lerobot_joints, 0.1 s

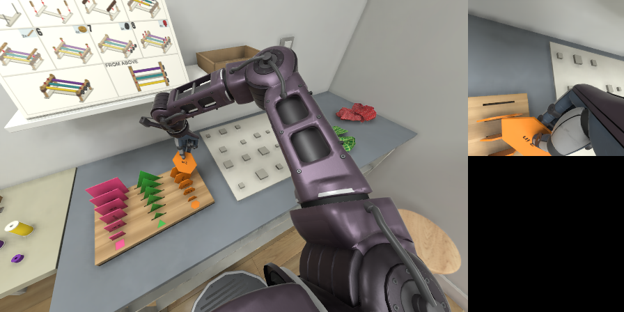R joints 111 20 -123 87 -84 71 -75, 544 -65 148, -26 24 -94, 69 -63 -35, 0, tips 12 29 104, 21 41 105, 6 41 105, -8 36 48, -18 35 44. Torso joints 633. Base. Head -28 47. Camera 122 -39 554, 60 -32 -73, -47 -88 0
{"j1.pos": 111.4, "j2.pos": 19.8, "j3.pos": -123.0, "j4.pos": 86.6, "j5.pos": -83.8, "j6.pos": 70.7, "j7.pos": -75.1, "grip.pos": 0, "thumb_x.pos": 12.5, "thumb_y.pos": 28.9, "thumb_z.pos": 104.2, "index_x.pos": 20.7, "index_y.pos": 40.6, "index_z.pos": 105.1, "middle_x.pos": 5.5, "middle_y.pos": 40.8, "middle_z.pos": 105.0, "ring_x.pos": -8.3, "ring_y.pos": 36.2, "ring_z.pos": 48.1, "little_x.pos": -18.4, "little_y.pos": 34.7, "little_z.pos": 43.7, "t1.pos": 633.2, "forward.pos": 0.0, "left.pos": 0.0, "turn_left.pos": 0.0, "pan.pos": -28.0, "tilt.pos": 46.9}

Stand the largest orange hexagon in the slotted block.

{"j1.pos": 111.1, "j2.pos": 17.4, "j3.pos": -122.4, "j4.pos": 83.1, "j5.pos": -87.3, "j6.pos": 69.1, "j7.pos": -83.5, "grip.pos": 0, "thumb_x.pos": 12.5, "thumb_y.pos": 36.9, "thumb_z.pos": 101.7, "index_x.pos": 19.8, "index_y.pos": 38.1, "index_z.pos": 104.5, "middle_x.pos": 5.0, "middle_y.pos": 37.2, "middle_z.pos": 103.3, "ring_x.pos": -8.3, "ring_y.pos": 36.2, "ring_z.pos": 48.1, "little_x.pos": -18.2, "little_y.pos": 34.7, "little_z.pos": 43.8, "t1.pos": 633.2, "forward.pos": 0.1, "left.pos": 0.0, "turn_left.pos": 0.0, "pan.pos": -28.1, "tilt.pos": 46.9}
